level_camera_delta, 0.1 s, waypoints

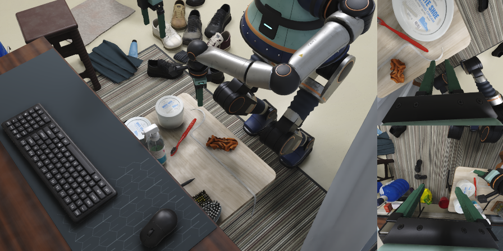R -152 886 1075, 0 100 0, 63 0 -78, 80. L -10 1089 927, 0 100 -1, -18 1 98, 24. Camera 1750, -3 80 60, 100 4 0

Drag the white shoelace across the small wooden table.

R500500501 L490502520500497501500
